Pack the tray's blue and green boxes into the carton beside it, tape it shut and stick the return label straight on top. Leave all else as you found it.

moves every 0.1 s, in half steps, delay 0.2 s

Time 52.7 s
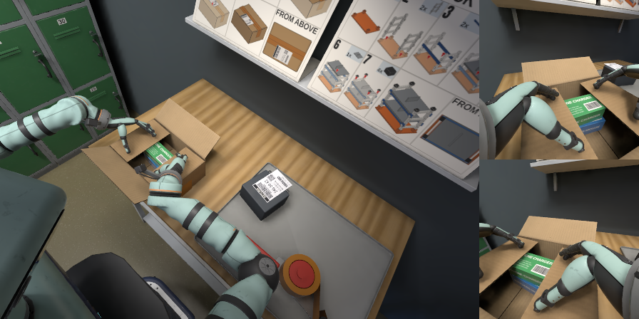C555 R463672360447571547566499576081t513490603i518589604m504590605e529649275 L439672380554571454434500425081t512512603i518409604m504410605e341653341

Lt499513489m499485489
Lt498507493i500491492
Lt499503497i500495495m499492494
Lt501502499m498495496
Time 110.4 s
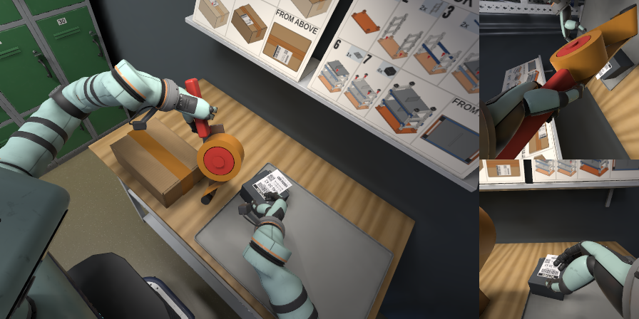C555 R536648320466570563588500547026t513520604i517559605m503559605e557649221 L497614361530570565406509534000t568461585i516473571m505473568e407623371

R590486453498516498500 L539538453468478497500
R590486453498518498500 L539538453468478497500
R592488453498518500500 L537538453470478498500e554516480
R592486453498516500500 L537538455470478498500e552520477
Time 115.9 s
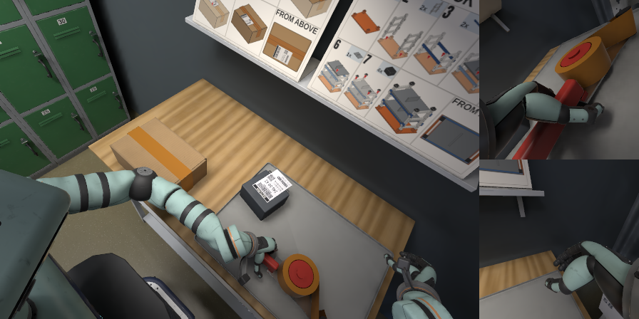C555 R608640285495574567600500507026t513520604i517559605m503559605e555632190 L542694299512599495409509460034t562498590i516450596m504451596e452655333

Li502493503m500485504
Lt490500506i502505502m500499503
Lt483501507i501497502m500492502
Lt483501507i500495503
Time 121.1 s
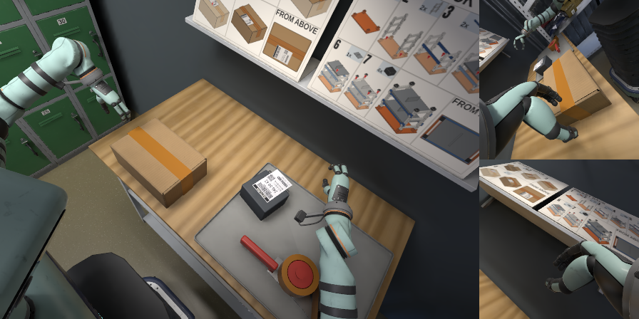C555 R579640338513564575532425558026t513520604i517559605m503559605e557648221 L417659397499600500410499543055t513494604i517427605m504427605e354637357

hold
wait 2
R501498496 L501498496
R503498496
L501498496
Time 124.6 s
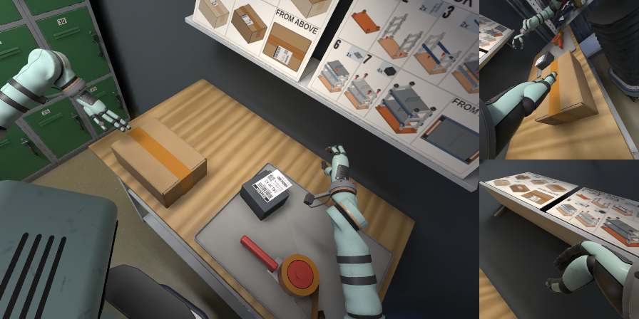C555 R581640354501564577522425562026t513520604i517559605m503559605e578648234 L411659386499600500404499528025t548413562i522379582m503372587e355637336

R501490508503496468500 Li500499498
R502486514506494448500
R499480520509492428500 Lt500500499
R495476523509492410500
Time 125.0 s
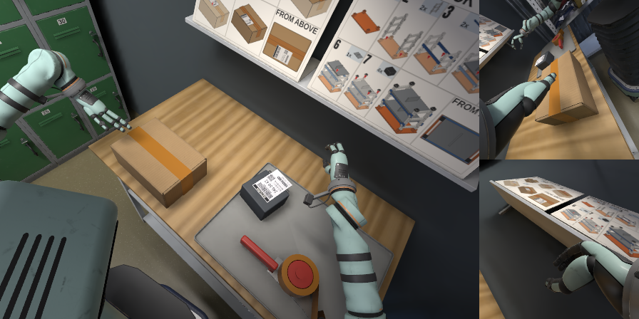C555 R582639356514561578502421561026t513520604i517559605m503559605e578646235 L411659386499600500404499528024t546413563i522381584m503371586e355637336

R488472527510490394500
R481470530512486378500
R474470528514484365500 Lt499499500
R464474527516482353500
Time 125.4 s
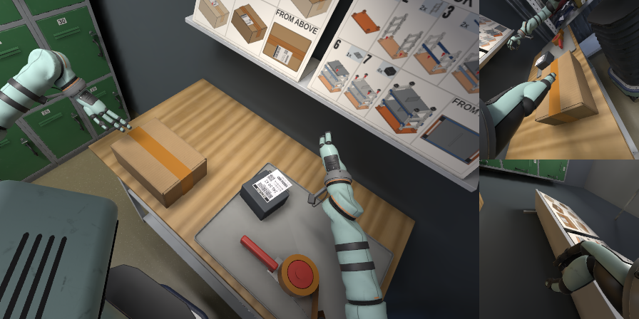C555 R581633362542536584448434554026t513520604i517559605m503559605e578643239 L411659386499600500404499528024t546413562i522382584m503371586e355637336

R454484524517478345500e499462532 Lt500499500
R447496518520472339500e498456530 Lt501500500
R446512510520464337500
R451530501518458339500 Lt501501500
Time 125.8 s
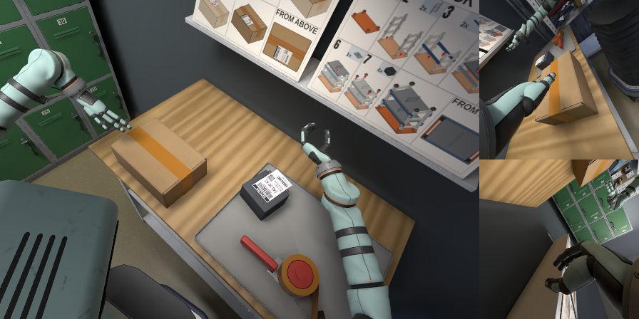C555 R572628368533475591410519538026t513520604i517559605m503559605e578636245 L411659386499600500404499528023t546412562i522382584m503371586e355637336

R463548492515452345500
R478560483512446352500 Lt500500501
R496566473506442363500
R515566464498442378500
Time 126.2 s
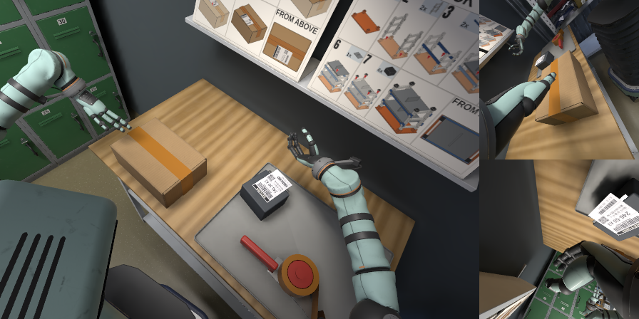C555 R559638368449471581487596526026t513520604i517559605m503559605e577625252 L411659386499600500404499528024t547413562i522382584m503371586e355637336

R532560458492444394500
R545550454487446407500
R549538455485454423500
R546526460485462439500
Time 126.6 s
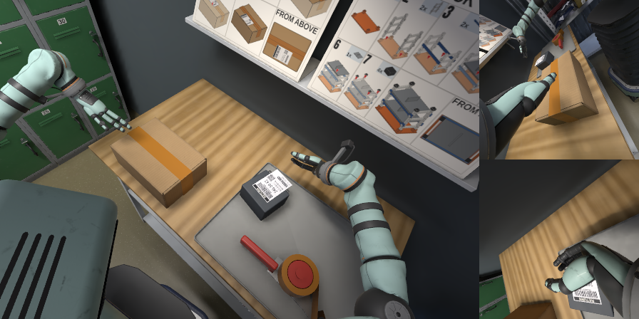C555 R565654358419532550551580532026t513520604i517559605m503559605e576617254 L411659386499600500404499528024t547413563i522381584m503371586e355637336

R539516467486470456500
R528508476488480470500e494496511
R514502486494490485500e497502508
hold
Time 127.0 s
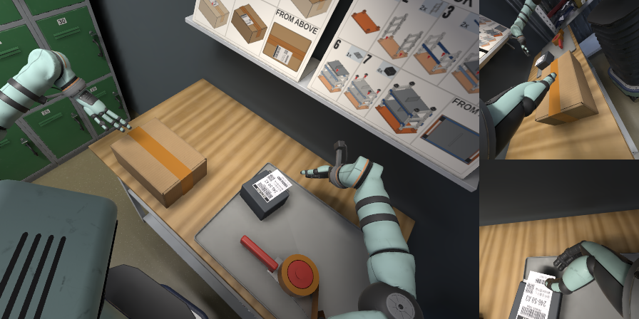C555 R574660351428564527569561539026t513520604i517559605m503559605e575612255 L411659386499600500404499528024t547413563i522381584m503371586e355637336

hold
R501508496
R501522496
R498540498
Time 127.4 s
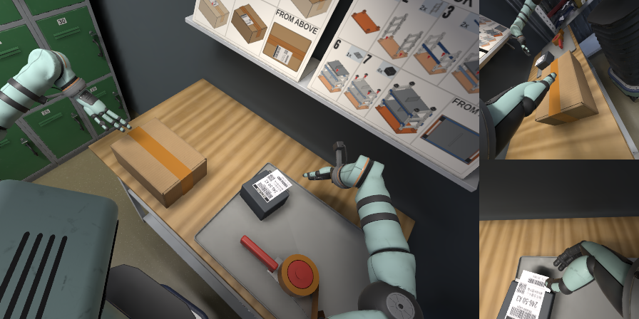C555 R575661350429565525569560539026t513520604i517559605m503559605e575612255 L411659386499600500404499528024t547413563i522381584m503371586e355637336

R498550498498500498500
R501544496
R501528496
R499512496
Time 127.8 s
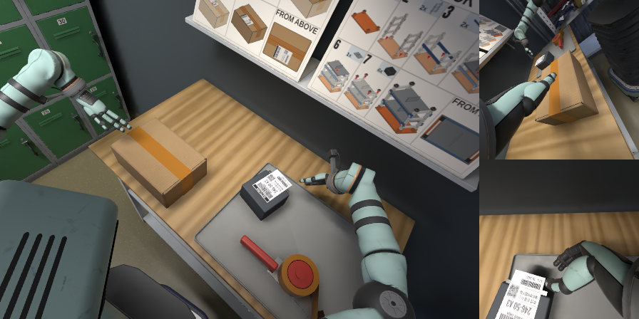C555 R575671350429566525570560539026t513520604i517559605m503559605e575617256 L411659386499600500404499528024t547413563i522381584m503371586e355637336

hold
hold
hold
R495504503t500497500i500503500m500503500
R489510508
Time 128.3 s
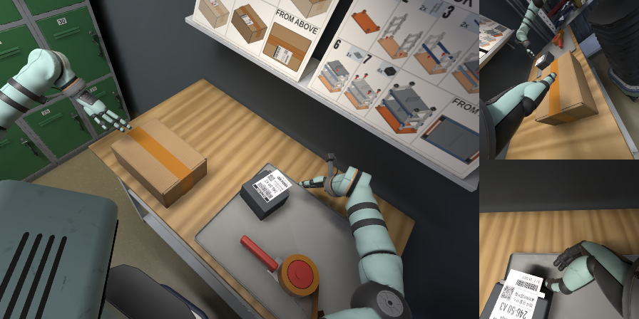C555 R575673350429566525570560539026t513520604i517559605m503559605e575618256 L411659386499600500404499528024t547413563i522381584m503371586e355637336

R476518515502500502500m500502500
R465524517
R459518514
R460510510
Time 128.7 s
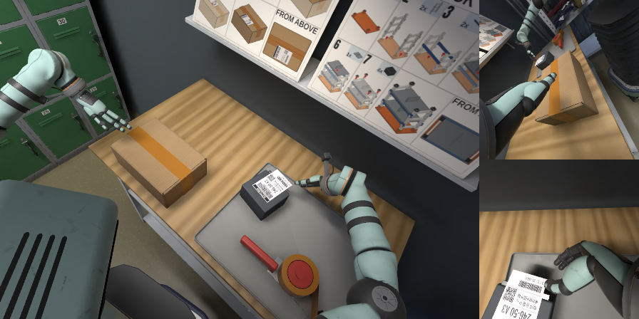C555 R571677353429565525569560539031t513518604i517561605m503562605e573621260 L411659386499600500404499528024t547413563i522381584m503371586e355637336

R461502506
R463498505
R471496502
R480496501
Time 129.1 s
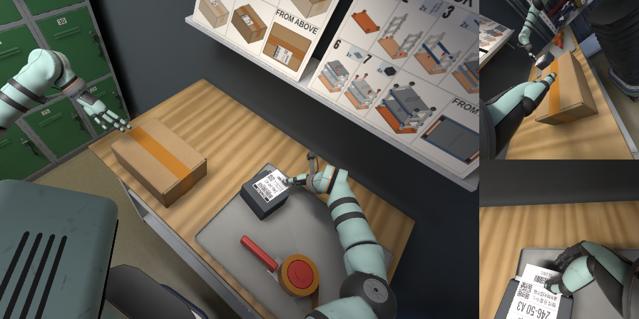C555 R562679356429565525569560539031t513517604i517562605m503562605e572621261 L411659386499600500404499528024t547413563i522381584m503371586e355637336

R490496499
R496498497
hold
hold
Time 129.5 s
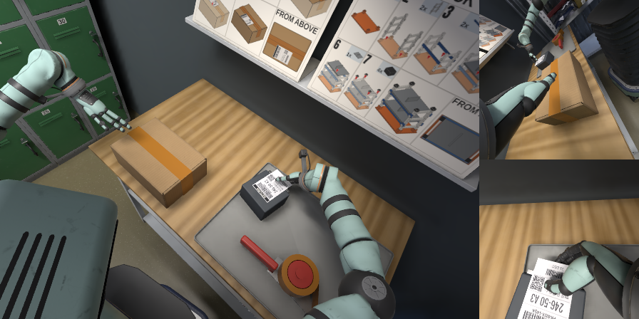C555 R558679356429565525569560539031t513517604i517562605m503562605e572621262 L411659386499600500404499528024t547413563i522381584m503371586e355637336

R501496494t500503500i500497500m500497500
Rt500505500i500495500m500495500
Rt500505500m500495500
R501494496t500504500i500495500m500495500
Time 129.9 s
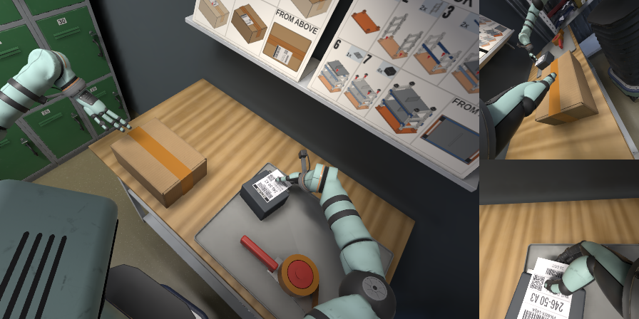C555 R558679356429565525569560539027t513520604i517559605m503559605e572621262 L411659386499600500404499528024t547413563i522381584m503371586e355637336

R501490496t500504500i500495500m500495500
R501488496t500504500i500495500m500495500
R499488496i500495500m500495500
R498488498t500504500i500495500m500495500
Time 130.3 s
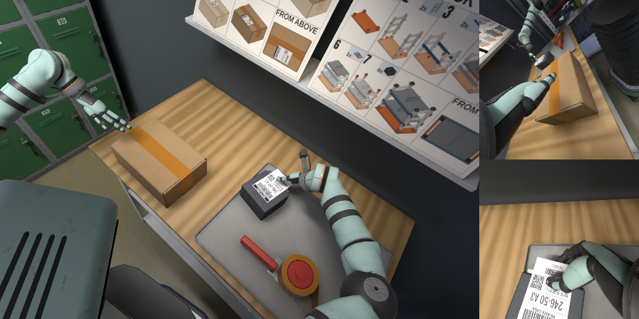C555 R558678356429565525569560539018t513524604i517554605m503554605e572620261 L411659386499600500404499528024t547413563i522381584m503371586e355637336

R498488498t500504500i500495500m500495500
R499488496t500504500i500494500m500494500
Rt500504500i500494500m500494500
R499494496t500504500i500494500m500499499
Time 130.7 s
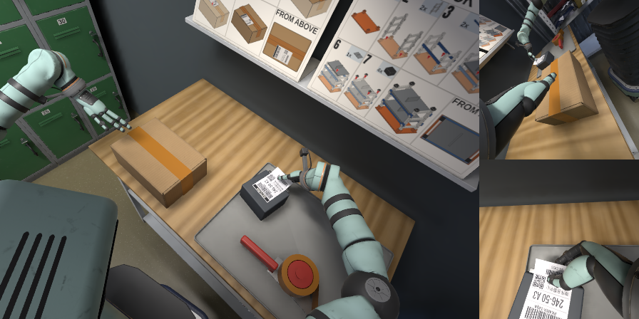C555 R558676356429565525569560539007t513529604i517548606m503548606e572619261 L411659386499600500404499528024t547413563i522381584m503371586e355637336

R499494496t500504500
Rt499504500
Rt500501499i500498499m500497499
Rt501513495i499490496m501494498
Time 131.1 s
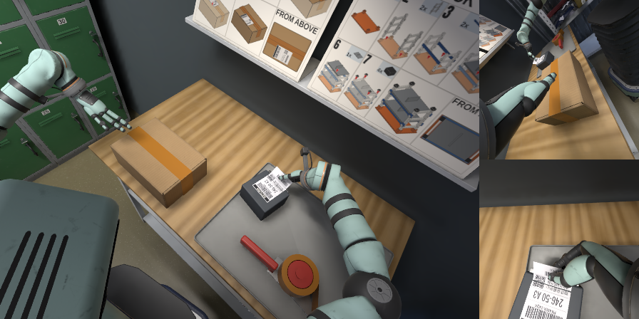C555 R558675356429565525569560539001t513532605i518543606m503547605e572618261 L411659386499600500404499528024t547413563i522381584m503371586e355637336

Rt503525487i498481491m501490496
R500498498t505533481i498476487m501489494
Ri498476486
Re500516502
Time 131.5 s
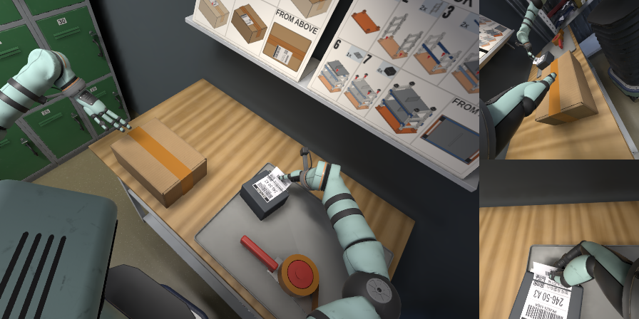C555 R558675356429565525569561539000t513534604i518541605m504542604e572619261 L411659386499600500404499528024t547413563i522381584m503371586e355637336

Re500530498
Re500538498
R500492498e498530500
R500484498e498512502
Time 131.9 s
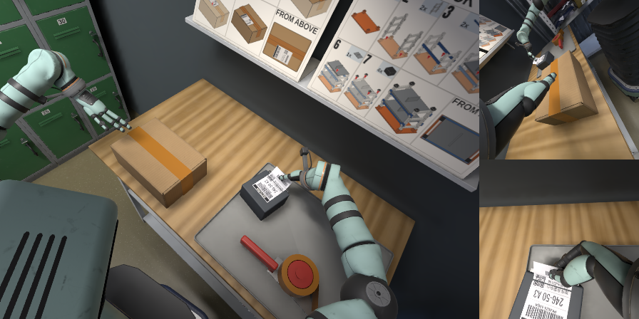C555 R558675356429566525569560539000t513535604i517541605m506542604e573623260 L411659386499600500404499528024t547413563i522381584m503371586e355637336

R502466498
R502446498
R490434499502502500500
R464434499502510502500
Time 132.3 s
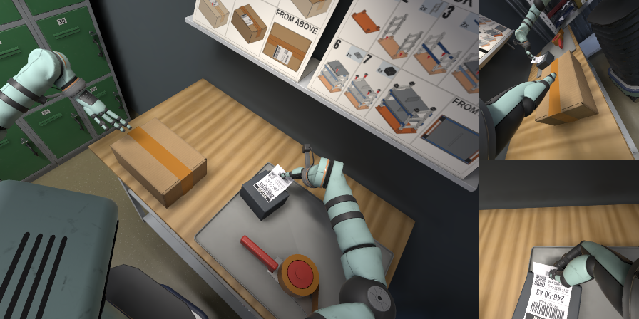C555 R559669356429565525569560539000t513535604i517541605m506542604e573622260 L411659386499600500404499528024t547413563i522381584m503371586e355637336

R436444499499516506500
R411464499499522508500
R397478499501526508500
R391480498501526508500
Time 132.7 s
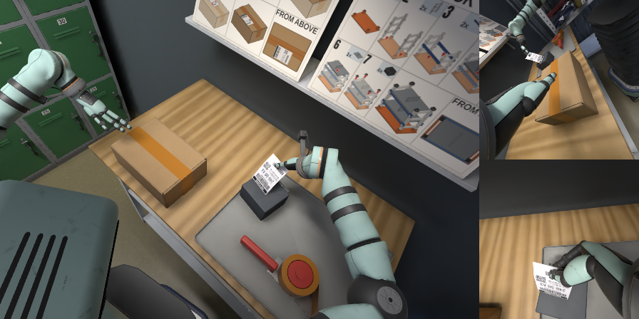C555 R546658356430563534572563531000t513535604i517541605m506542604e573616260 L411659386499600500404499528024t547413563i522381584m503371586e355637336

R391482498501528510500
R391482498501528510500m498491495
R393484498501530510500
R393486498500532512500
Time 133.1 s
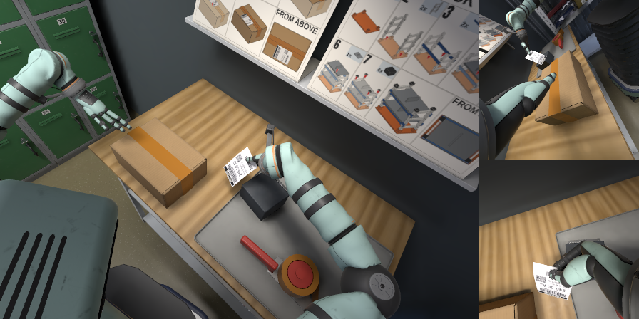C555 R525654357434559547572567518000t513535604i517541605m506542604e570614264 L411659386499600500404499528024t547413563i522381584m503371586e355637336

R395490499500534512500
R403494500500534512500
R409498501500536512500
R415500500500536512500
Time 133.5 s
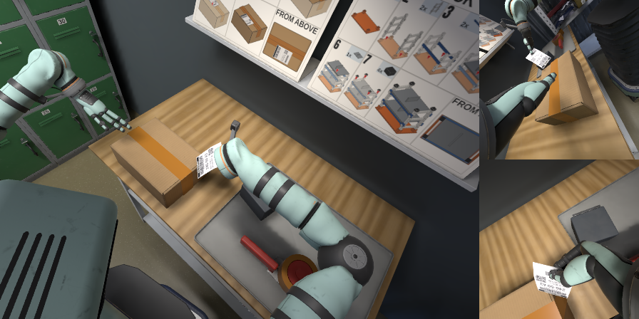C555 R499652358444553564568573498000t513535604i517541605m506543604e558611278 L411659386499600500404499528024t547413563i522381584m503371586e355637336

R421502498500536512500e434512547
R421502498500536512500
R421502500501536510500
R421502500502536510500
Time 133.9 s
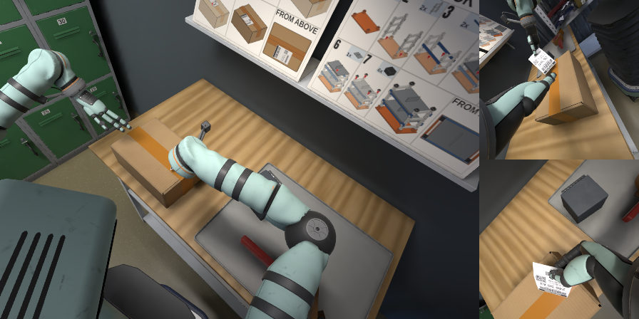C555 R481653359460549577558579480000t513535604i517541605m506543604e543612288 L411659386499600500404499528024t547413563i522381584m503371586e355637336

R421502500502536512500
R421502500500534512500e407488527
R423500499501534510500e409474517
R432498498501530510500t506531481i498478487m499490494e411484513
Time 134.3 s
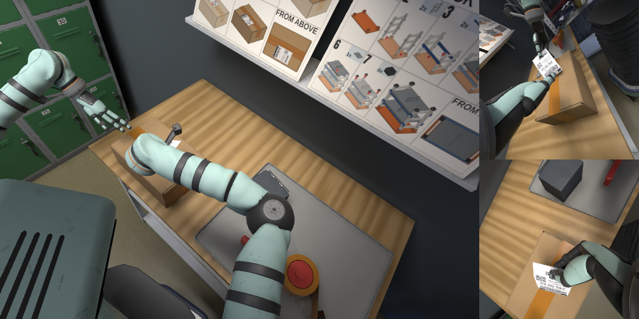C555 R464654360478546586544583467000t513535604i517541605m506543604e524611295 L411659386499600500404499528024t547413563i522381584m503371586e355637336

R445500500501524508500e430508508
R464500499501516506500e453518505
R480498497501508504500m502493496e473516502
R494496497502504502500m502495497
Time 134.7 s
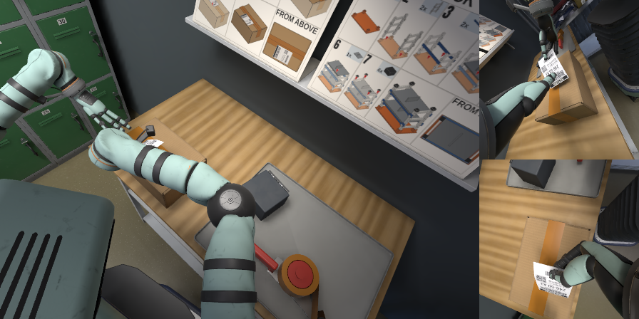C555 R452655361492545589532586459000t513535604i517541605m502542603e509610297 L411659386499600500404499528024t547413563i522381584m503371586e355637336

hold
Rt506530482m501492496
hold
R501500496 L503498496
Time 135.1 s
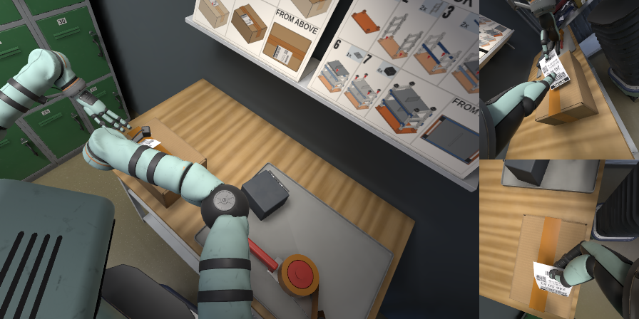C555 R451655361494545589530586459000t513535603i517541605m502543604e508611297 L411659386499600500404499528024t547413563i522381584m503371586e355637336

R503508494 L507502491
R505516493e502502500 L515510482
R507524491e504498501 L524520473
R508532487e504500501 L529532468
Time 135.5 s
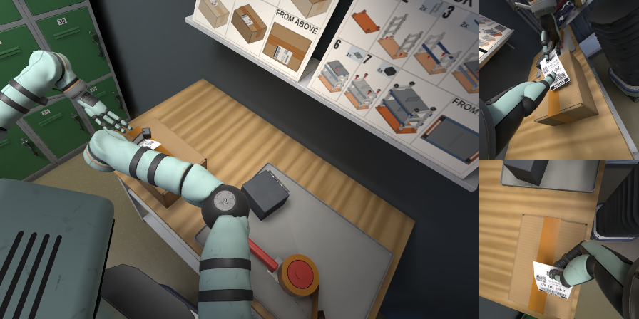C555 R452657361494544589531586459000t513535603i517541605m502542604e508612297 L413661384499600500404498528024t547413563i522381584m503371586e355638335

R510534487e504506501 L529540466
R510530489 L522544471
R507524491 L513542484
R503516492 L505538493
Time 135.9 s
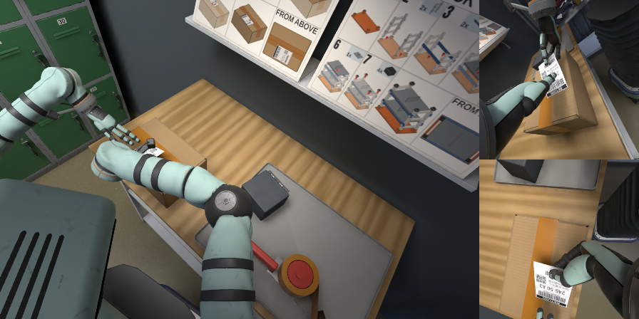C555 R453664359494544590531586460000t513535603i517541605m502542604e510612297 L418668379498600500404498528024t547413563i522381584m503371586e355643333

L503536496
L503530496
R503496496 L501524496
Rt505530482m502492495 L501524496
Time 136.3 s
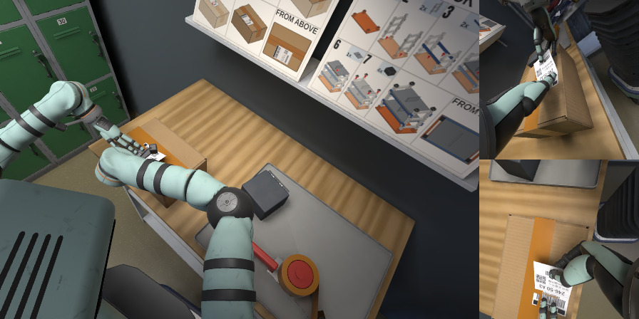C555 R454667358494544589531586459000t513535603i517541605m502542604e510614297 L419677378500600500404500528026t547413563i522380582m504369582e355651331

Li501501500m501503504
Li502503503m501506507
Lm501507509
Li502504504m501508510
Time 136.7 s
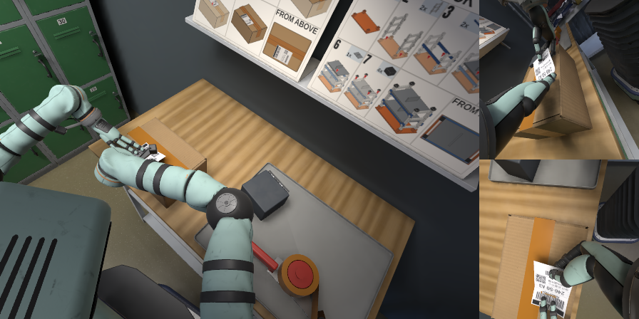C555 R454667358494544589531586459000t513535603i517541605m503542604e511614297 L419679378504600499404504527029t547413563i522377579m503366579e356653330

Li502504503m500509511
Li502504503
Li502505503m500510511
Rt503526487i498480489 Lm500509510
Rt501511495i499491496m501497498 Li502504502m500509511
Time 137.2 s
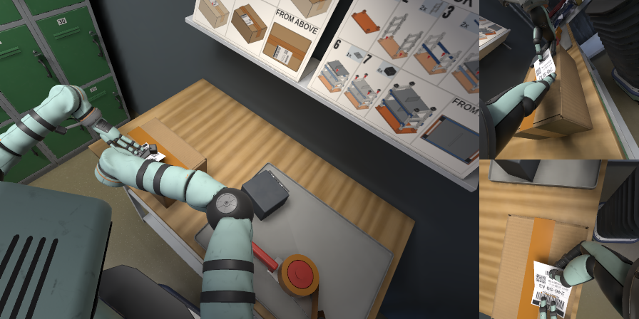C555 R454667358494544589531586459000t513535603i517541605m503542604e511614297 L419679378504600499404504527028t547413563i522378580m504367580e356653330

Rt500499500i500501500m500501500 Li502503502m500512513
Lm500513514
Rt500499500i500502500m499502500 Li501503504m500513515
Rt500498500i500502500m500502500 Li501503504m500514516
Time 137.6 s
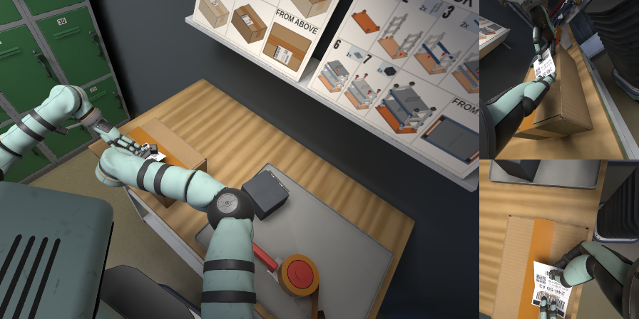C555 R454667358494544589531586459000t513533604i517542605m503544604e511614297 L420679378504600499404504527028t547413563i523378578m504367580e356653330

Rt500496500i500505500m500505500 L500512498502500512500i501504505m500515516
Rt500489500i500515499m500510500 Lm500514515
Rt500489501i500518499m500513501 Li501504505m499515516
Ri500517499m501516501 Li500504505m499515516
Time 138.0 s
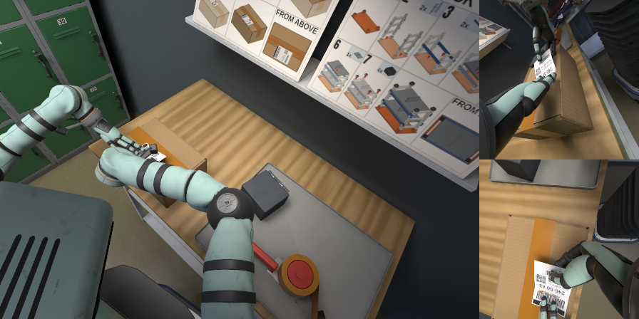C555 R454667358494544589531586459001t513531604i517545605m503546604e511614297 L420679378504600499404504527028t547413563i523378578m504367580e356653330

Ri500505500m501517501 Li500504506m499516517
Rt500498500i500499501m501517501 Lm499517517
Ri500496501m501516501 L500512498i500505506m499518518
R505504497m501516501 Lm499519518
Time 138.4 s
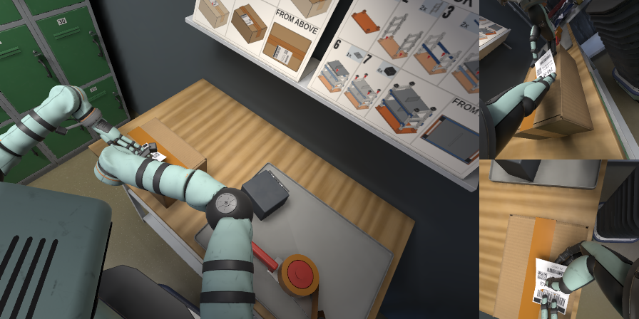C555 R453666358494545589530586459024t513521605i517562605m503553604e510614297 L420679377504600499404504527028t547413563i523378579m504367581e356653330

R505502497m501516501 Li500506506m499520519
R505500497m501516501 Lm499521519
R505498497m500515501 Li501505506m499522519
R505498497
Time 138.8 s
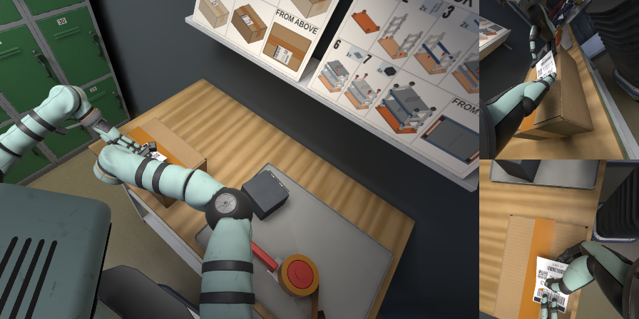C555 R453666358494545589530586459025t513520604i517559605m504557604e510613297 L420679377505600499404505527027t547413563i522379580m504368582e356653330

R505496497 Lm499523519
R503496496i501500500m499512501
Lm499522519
R502498498m499508502
